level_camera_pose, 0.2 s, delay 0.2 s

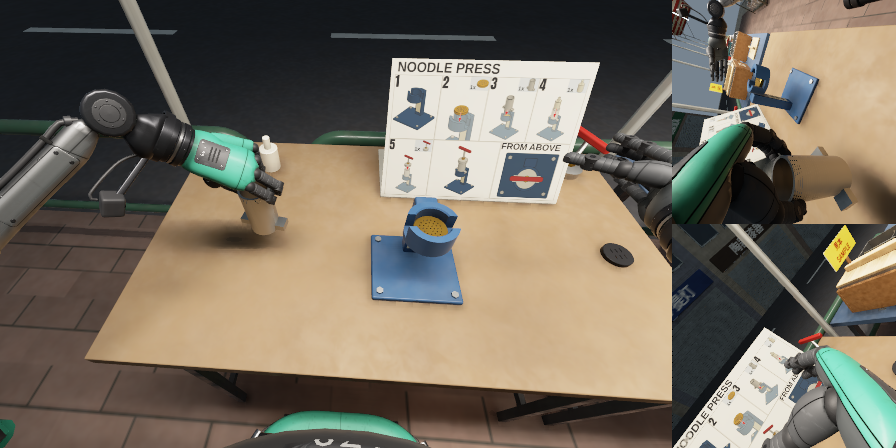R 378 261 347, -46 16 87, 89 9 45, 96, tips 15 -12 123, 21 106 124, 4 106 125, -13 107 122, -28 104 102. L -144 359 365, 13 87 47, -96 0 26, 49, tips 17 -13 125, 24 -78 125, 6 -77 125, -10 -43 56, -22 -42 51. Base. Head 3 47. Camera 521, 0 78 63, 100 0 0
R594565337454516587589509545096t500500500i500500500m500500500r500500500l500500500 L464590341513587547404500526049t500500500i500500500m500500500r500500500l500500500 B500500500 E500500

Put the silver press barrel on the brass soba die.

L485576336510587548402500520034t499473495i499514498m500514497 E499500
